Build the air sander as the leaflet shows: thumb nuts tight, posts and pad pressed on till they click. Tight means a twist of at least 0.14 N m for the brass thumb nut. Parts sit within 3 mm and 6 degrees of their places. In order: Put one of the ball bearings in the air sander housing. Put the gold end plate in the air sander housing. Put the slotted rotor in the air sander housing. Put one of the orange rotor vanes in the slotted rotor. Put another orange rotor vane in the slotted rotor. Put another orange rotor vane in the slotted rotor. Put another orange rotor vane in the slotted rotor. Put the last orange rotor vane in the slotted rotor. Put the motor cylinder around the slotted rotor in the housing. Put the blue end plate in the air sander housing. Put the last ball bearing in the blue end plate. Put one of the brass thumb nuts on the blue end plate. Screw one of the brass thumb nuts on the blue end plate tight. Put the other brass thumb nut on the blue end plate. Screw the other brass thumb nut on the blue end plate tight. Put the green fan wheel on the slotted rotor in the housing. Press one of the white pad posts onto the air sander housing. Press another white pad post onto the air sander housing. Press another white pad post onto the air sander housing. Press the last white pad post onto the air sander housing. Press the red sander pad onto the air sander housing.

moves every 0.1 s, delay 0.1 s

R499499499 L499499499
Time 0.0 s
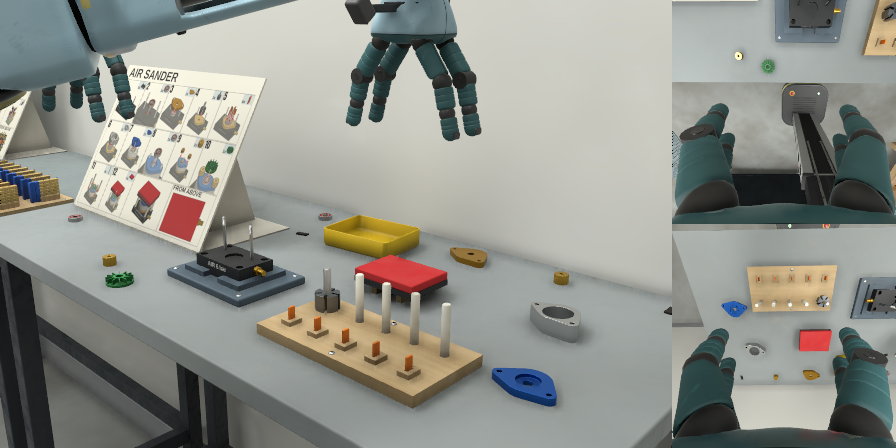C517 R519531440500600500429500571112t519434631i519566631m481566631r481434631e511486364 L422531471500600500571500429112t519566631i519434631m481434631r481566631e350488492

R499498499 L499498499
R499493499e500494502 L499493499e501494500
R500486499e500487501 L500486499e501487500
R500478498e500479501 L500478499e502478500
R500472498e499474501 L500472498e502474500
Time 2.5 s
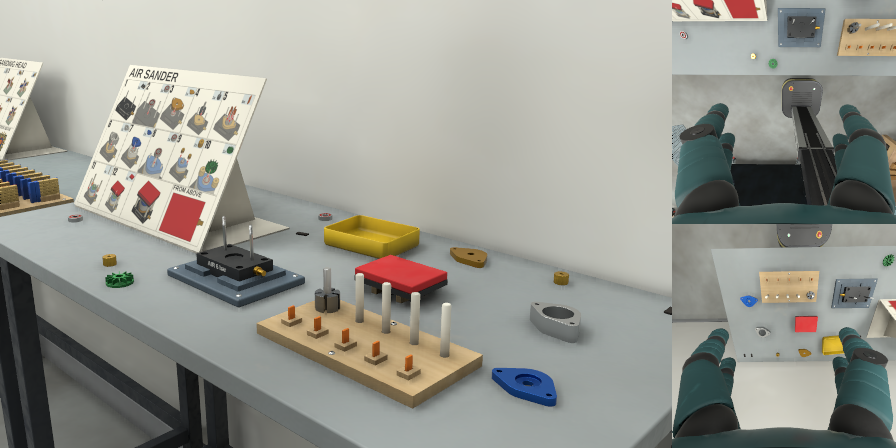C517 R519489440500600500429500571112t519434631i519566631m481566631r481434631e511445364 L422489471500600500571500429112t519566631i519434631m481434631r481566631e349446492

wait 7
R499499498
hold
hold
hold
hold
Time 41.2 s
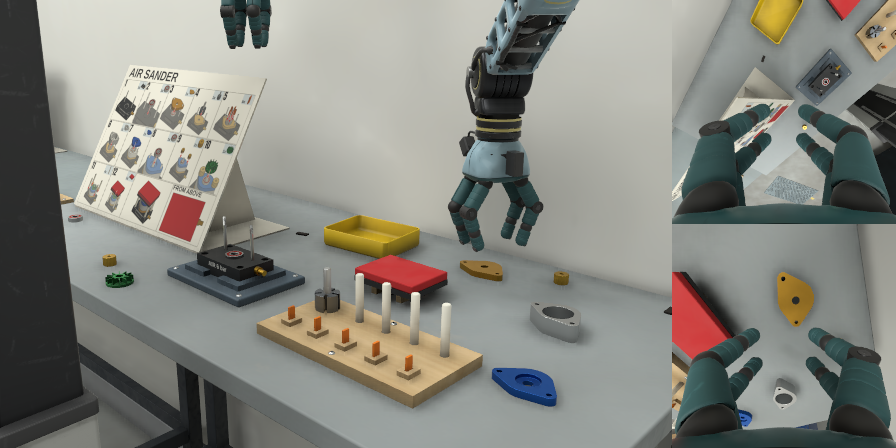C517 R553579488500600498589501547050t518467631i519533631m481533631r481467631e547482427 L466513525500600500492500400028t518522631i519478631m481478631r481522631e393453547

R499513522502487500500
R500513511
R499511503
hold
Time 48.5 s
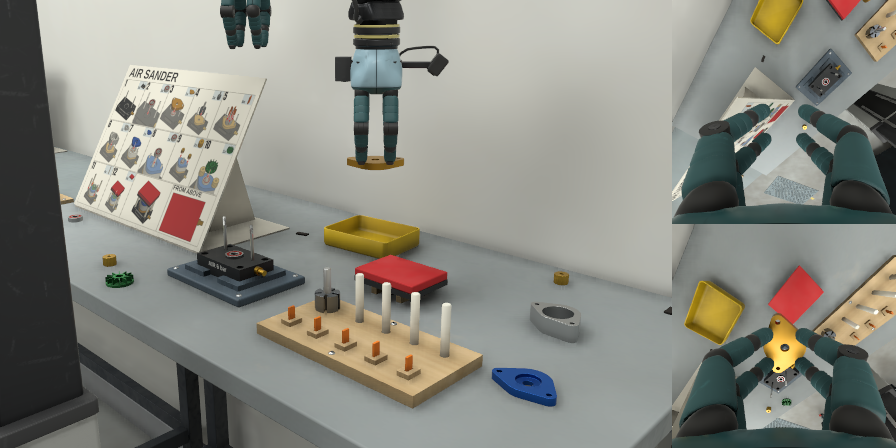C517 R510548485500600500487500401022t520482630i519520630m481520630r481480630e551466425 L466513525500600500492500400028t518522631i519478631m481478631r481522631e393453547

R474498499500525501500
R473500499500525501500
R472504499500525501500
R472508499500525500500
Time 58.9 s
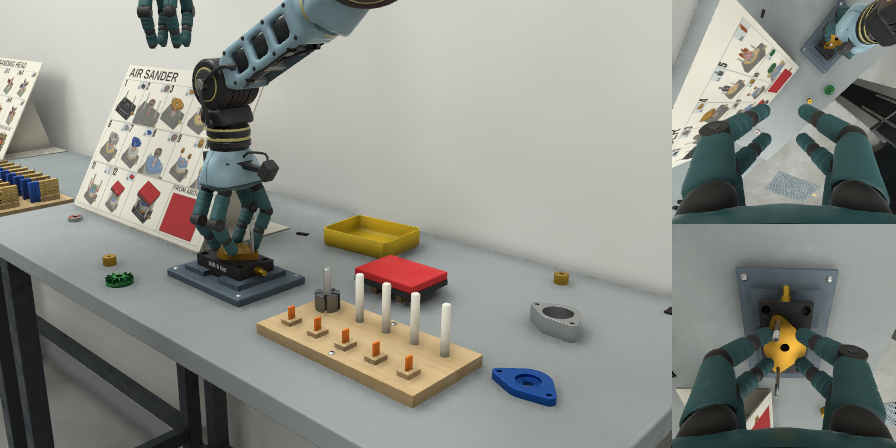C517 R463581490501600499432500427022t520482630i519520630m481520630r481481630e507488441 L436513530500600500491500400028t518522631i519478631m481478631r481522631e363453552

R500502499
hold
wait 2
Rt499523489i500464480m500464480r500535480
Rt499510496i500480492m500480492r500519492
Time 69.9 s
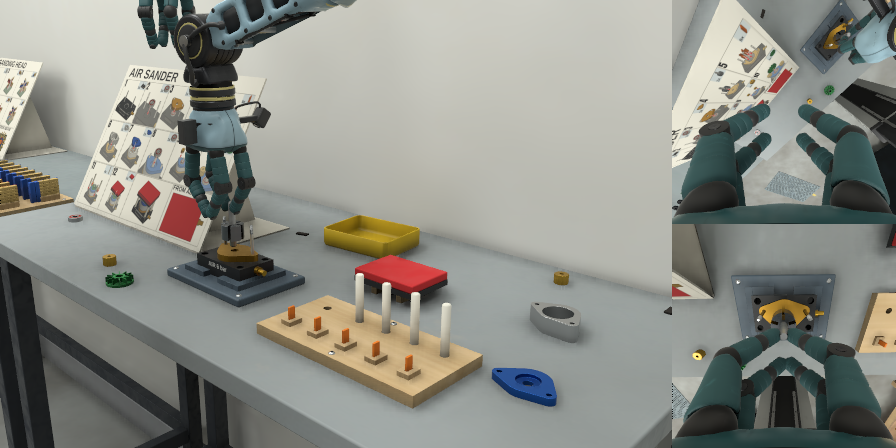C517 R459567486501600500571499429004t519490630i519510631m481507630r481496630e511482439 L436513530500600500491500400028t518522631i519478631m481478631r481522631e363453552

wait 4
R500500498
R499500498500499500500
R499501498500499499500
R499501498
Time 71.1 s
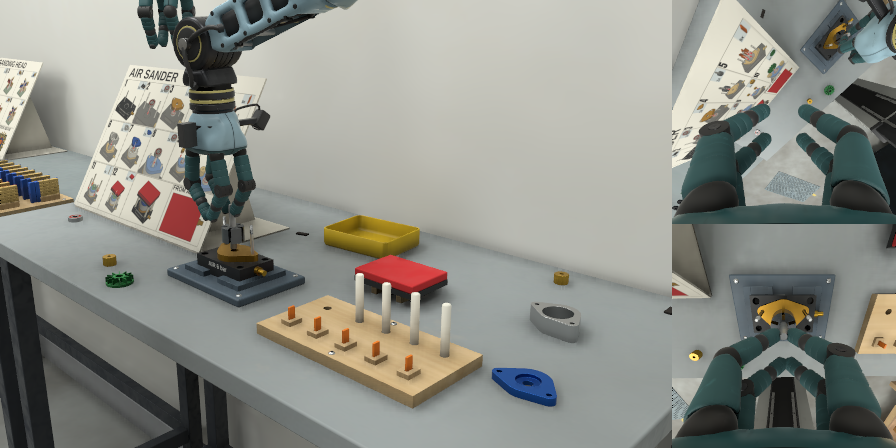C517 R459569486501600499572499430004t519490630i519510631m481507630r481496630e510483440 L436513530500600500491500400028t518522631i519478631m481478631r481522631e363453552

R500507499
R500506498
R500505498
hold
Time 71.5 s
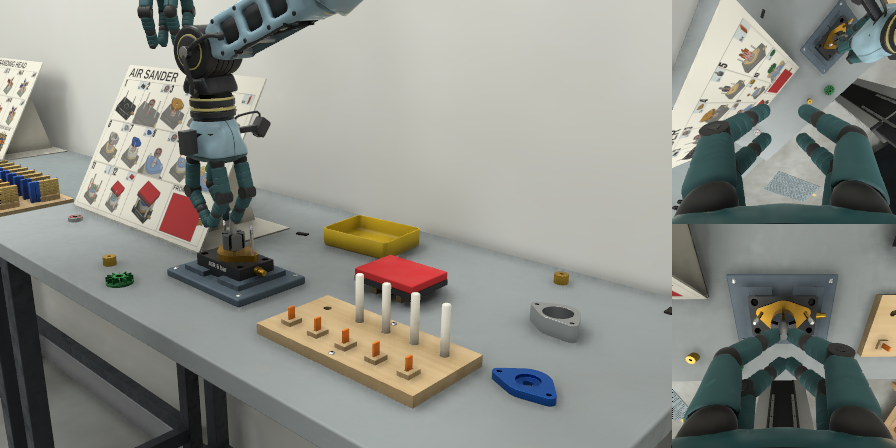C517 R459571486501600499572499430004t519490630i519510631m481507630r481496630e510484440 L436513530500600500491500400028t518522631i519478631m481478631r481522631e363453552

R500502499
hold
hold
Rr500514492
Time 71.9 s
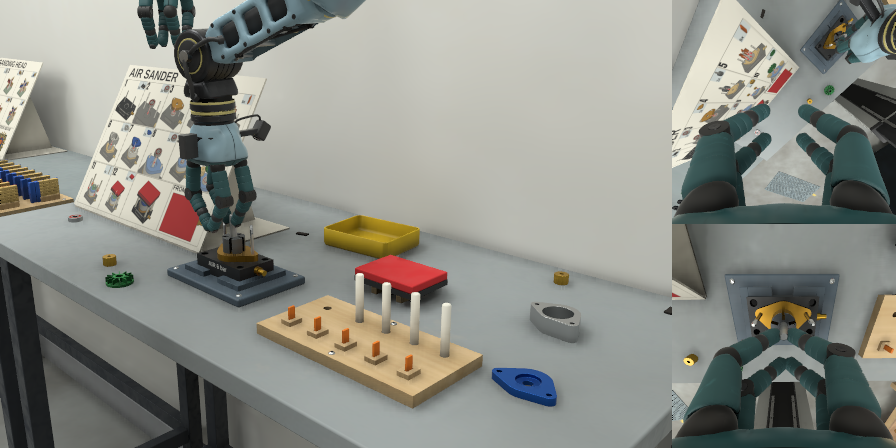C517 R459572486502600500571499430006t519489630i519511631m481508631r481496631e509484440 L436513530500600500491500400028t518522631i519478631m481478631r481522631e363453552

Rt500504498i500493497m500493497r500507497
Rt500499500i500501500m500501500r500499500
Rt500498500i500502500m500503500r500498500
Rt500496500i500504500m500504500r500496500
Rt500496500i500504500m500504500r500496500
hold
Rt500499500m500504500r500492500
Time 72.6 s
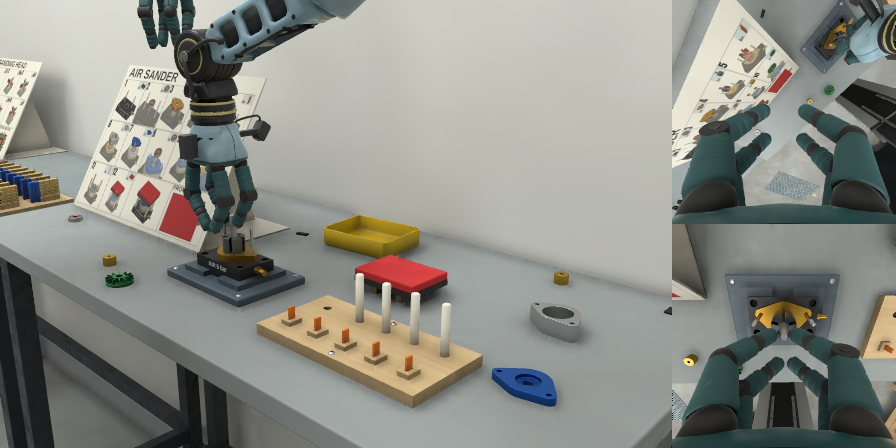C517 R459572486501600500572499430014t519485630i519515631m481512631r481491631e509484440 L436513530500600500491500400028t518522631i519478631m481478631r481522631e363453552

hold
Rt500500501m500503500r500494500
hold
hold
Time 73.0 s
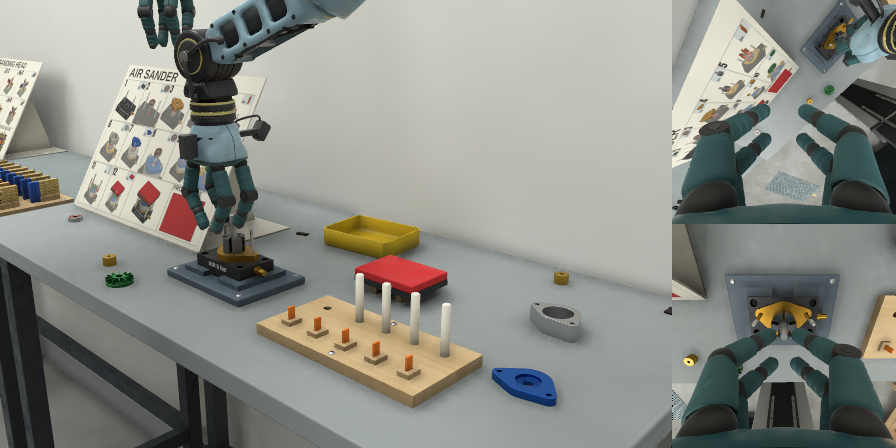C517 R459572486501600500572499430015t519484631i519516631m481516631r481484631e509484440 L436513530500600500491500400028t518522631i519478631m481478631r481522631e363453552

hold
R500493498i500499500m500499500r500501500
R500486498
R501477495
R504473491
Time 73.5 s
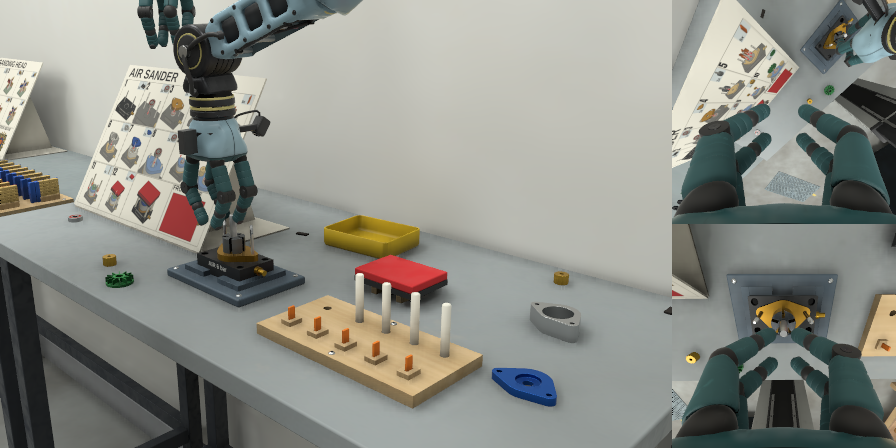C517 R459568486502600500571499430014t519485631i519515631m481515631r481485631e511483439 L436513530500600500491500400028t518522631i519478631m481478631r481522631e363453552

R509476481
R516482469
R523492455500500501500
R529500444
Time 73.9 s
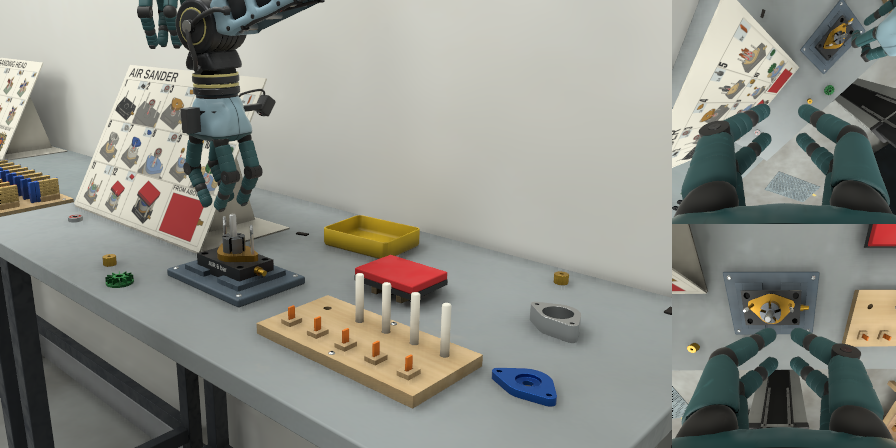C517 R463562478501600500572499430014t519485631i519515631m481515631r481485631e517478432 L436513530500600500491500400028t518522631i519478631m481478631r481522631e363453552

R534506435e525489439
R535509430e521488433
R534511432499500501500e515488431
R530515438e507496432
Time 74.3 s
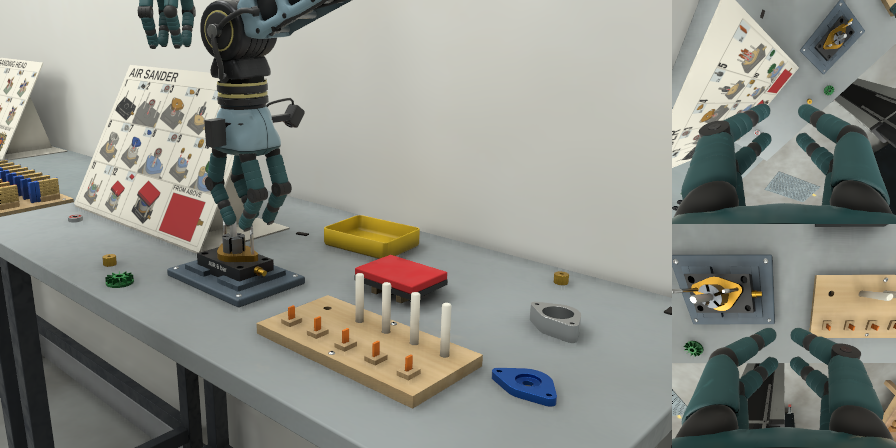C517 R475564457500600501572500430014t519485631i519515631m481515631r481485631e524474410 L436513530500600500491500400028t518522631i519478631m481478631r481522631e363453552

R524522450e500506441
R518529463e495515455
R511533476e493520473
R506532487
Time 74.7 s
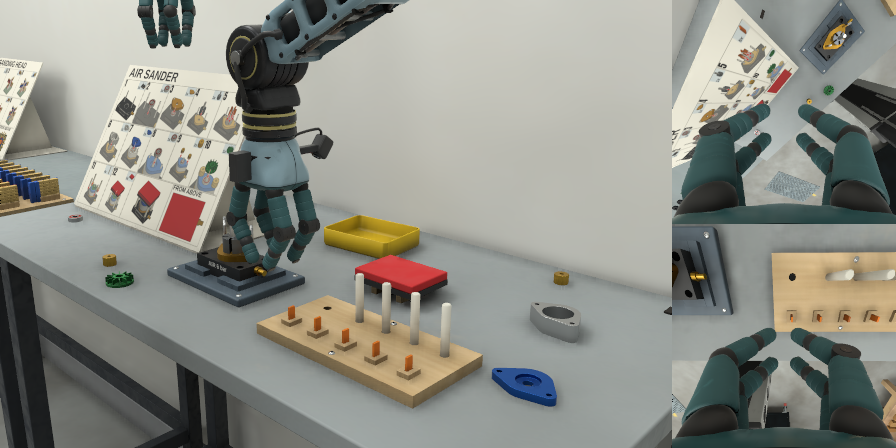C517 R482573443499600500571500430014t519485631i519515631m481515631r481485631e524478394 L436513530500600500491500400028t518522631i519478631m481478631r481522631e363453552

R502525494
R500517498
R499510499
hold
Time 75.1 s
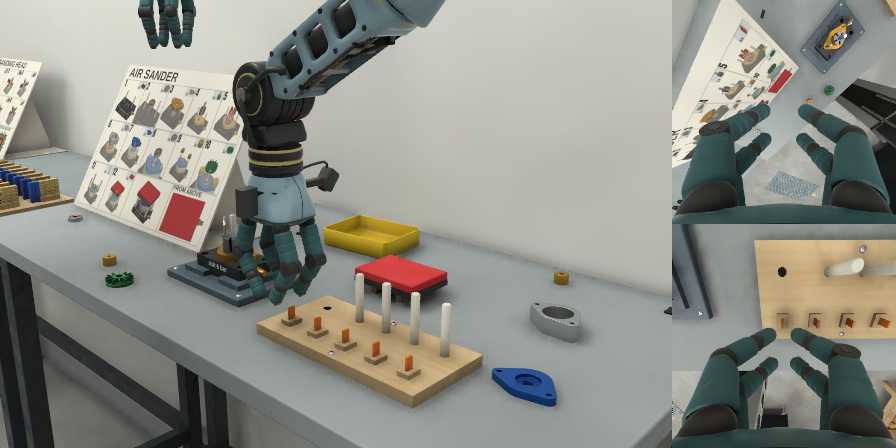C517 R482580442500600500572500430014t519485631i519515631m481515631r481485631e523482394 L436513530500600500491500400028t518522631i519478631m481478631r481522631e363453552

hold
R499500499500501500500
hold
hold
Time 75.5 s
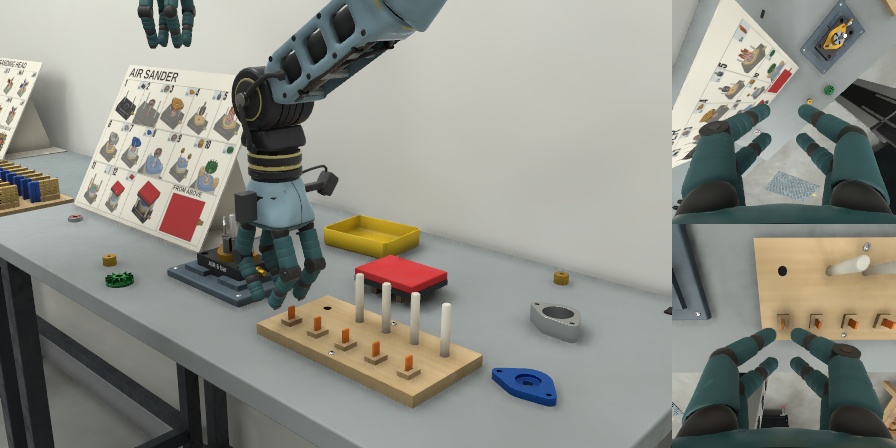C517 R482580442500600500571500430014t519485631i519515631m481515631r481485631e523482394 L436513530500600500491500400028t518522631i519478631m481478631r481522631e363453552

hold
hold
hold
R499499500
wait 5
R500508499501496500500
R500516499501493500500
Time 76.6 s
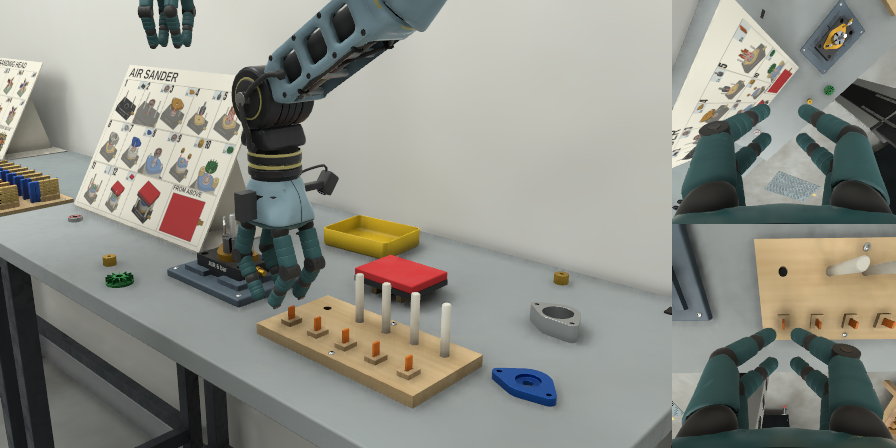C517 R482580442500600500571500430014t519485631i519515631m481515631r481485631e523482394 L436513530500600500491500400028t518522631i519478631m481478631r481522631e363453552

R500519499
R500517500
hold
R499505499
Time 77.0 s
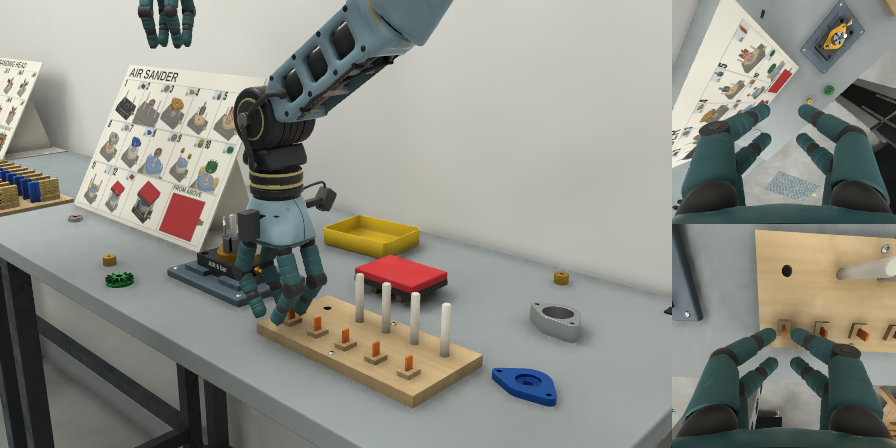C517 R482586442500600500575500434014t519485631i519515631m481515631r481485631e522485396 L436513530500600500491500400028t518522631i519478631m481478631r481522631e363453552

hold
Rt500506500i500495500m500496500r500504500
hold
Rt500506500i500495500m500496500r500504500
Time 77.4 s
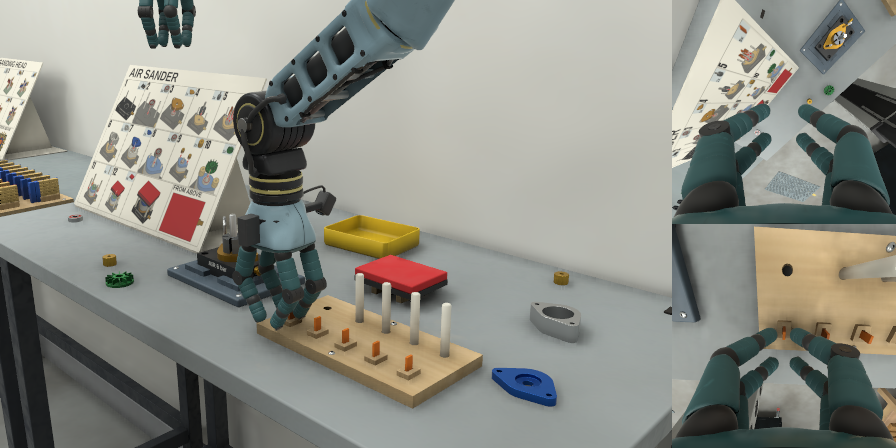C517 R482587442500600500575501434007t519489631i519512631m481512631r481488631e522485396 L436513530500600500491500400028t518522631i519478631m481478631r481522631e363453552

Rt500506500i500495500m500496500r500504500
Rt500506500i500495500m500496500r500504500
Ri500495500m500496500r500504500
Rt500500499i500500499m500496500r500504500
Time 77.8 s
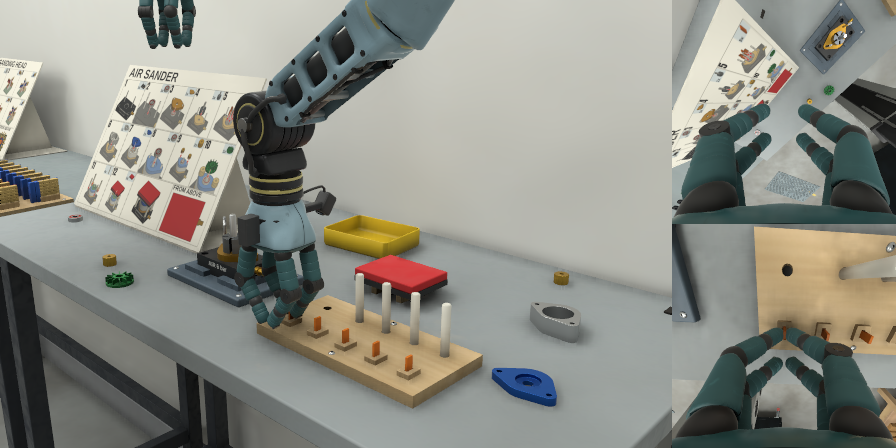C517 R482586442500600500575501434000t519493632i519509632m481508631r481492631e522485396 L436513530500600500491500400028t518522631i519478631m481478631r481522631e363453552

Rt500504498i500496498m500498499r500502499
Rt500508496i500489495m500493496r500507496
Rt500512494i500483492m500487493r500513493
Rt500512494i500481491m500486492r500514492
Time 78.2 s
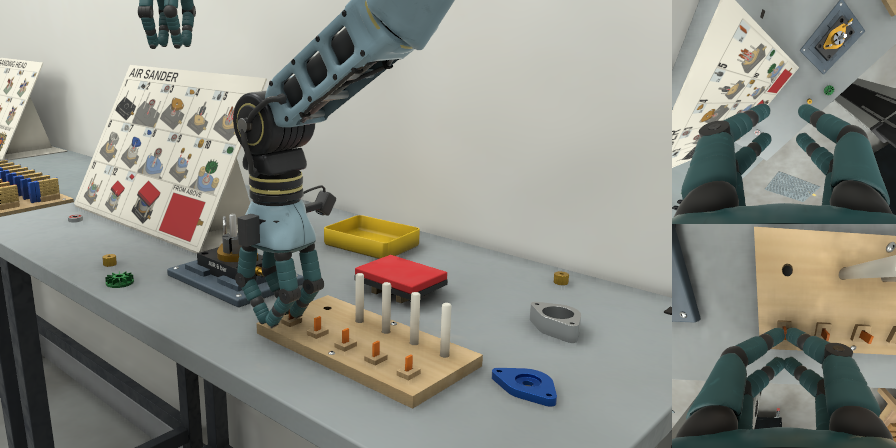C517 R482587442500600500575501434000t519494631i519509631m481506630r481494630e522485396 L436513530500600500491500400028t518522631i519478631m481478631r481522631e363453552

Ri500482491m500487493r500513493
Rt500511495
hold
hold
R499493500
